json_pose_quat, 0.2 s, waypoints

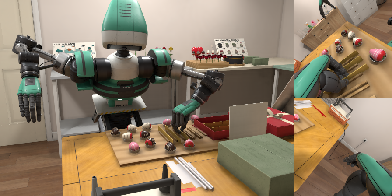R 427 -416 135, 0 0 -100, 100 0 0, 96, tips 15 -12 123, 21 106 124, 4 106 125, -13 107 122, -28 104 102. L 536 119 33, 0 -9 -100, 4 99 -9, 0, tips 15 -38 125, 24 -53 126, 7 -53 126, -10 -41 65, -21 -40 59. Base. Camera 1442 -349 435, -91 33 -25, 34 94 -1
{"right": {"position": [0.427, -0.416, 0.135], "rotation": [0.000, -0.708, -0.706, 0.000], "gripper": 0.096, "thumb": [0.015, -0.012, 0.123], "index": [0.021, 0.106, 0.124], "middle": [0.004, 0.106, 0.125], "ring": [-0.013, 0.107, 0.122], "little": [-0.028, 0.104, 0.102]}, "left": {"position": [0.536, 0.119, 0.033], "rotation": [0.000, 0.020, 0.999, -0.047], "gripper": 0.000, "thumb": [0.015, -0.038, 0.125], "index": [0.024, -0.053, 0.126], "middle": [0.007, -0.053, 0.126], "ring": [-0.010, -0.041, 0.065], "little": [-0.021, -0.040, 0.059]}, "base": [0.000, 0.000, 0.000]}

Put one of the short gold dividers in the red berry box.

{"right": {"position": [0.428, -0.416, 0.134], "rotation": [0.000, -0.707, -0.707, 0.000]}, "left": {"rotation": [0.001, 0.019, 0.999, -0.047], "thumb": [0.016, -0.049, 0.121], "index": [0.023, -0.050, 0.124], "middle": [0.006, -0.050, 0.123], "ring": [-0.010, -0.041, 0.062], "little": [-0.021, -0.040, 0.056]}}
